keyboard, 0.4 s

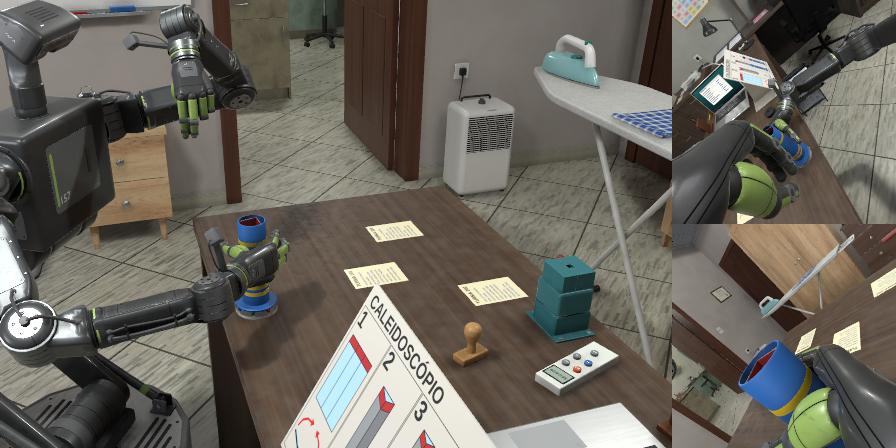R -172 659 1276, -31 11 95, 95 -3 31, 96, tips 15 -9 124, 21 102 125, 4 102 125, -13 102 121, -28 101 104. L -302 477 1418, 2 100 -1, -31 2 95, 7, tips 15 -36 125, 23 -57 125, 6 -58 126, -10 -40 66, -21 -39 60. Base. Camera 796, 0 44 90, 100 0 0

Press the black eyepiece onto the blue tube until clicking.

R> d16 r2 s41 L> a33 r15 w41 x1
